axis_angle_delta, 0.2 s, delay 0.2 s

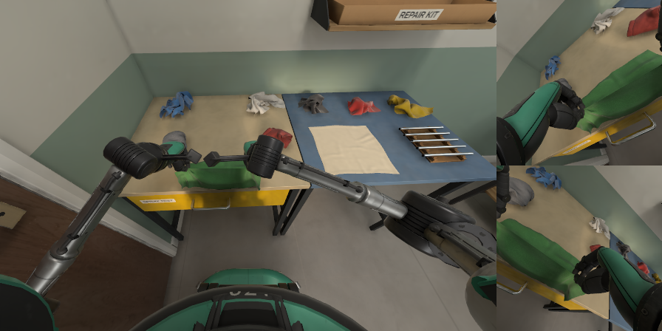R 437 -8 883, 6 1 -100, 100 6 6, 0, tips 16 48 122, 23 58 126, 4 55 125, -13 50 121, -27 52 109. L 435 198 884, 6 0 -100, -100 -5 -6, 0, tips 16 -47 121, 21 -60 126, 4 -52 124, -12 -50 122, -28 -52 109. Base. Head 0 46. Camera 128 0 1300, 61 0 -79, 0 -100 0

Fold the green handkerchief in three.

right position: -0.4 -0.1 0.0; rotation: -0.39 0.92 0.00 0.7; thumb: 0.3 2.1 -1.1; index: -0.3 -1.7 -0.7; middle: 0.1 -0.8 -0.4; ring: 0.0 0.0 0.0
left position: -0.4 0.0 0.0; rotation: 0.02 1.00 0.01 0.5; thumb: 0.3 -2.0 -1.1; index: -0.1 2.0 -0.8; middle: 0.0 0.5 -0.3; ring: 0.0 -0.1 0.0; little: 0.0 -0.1 0.0
base: 0.0 0.0 0.0
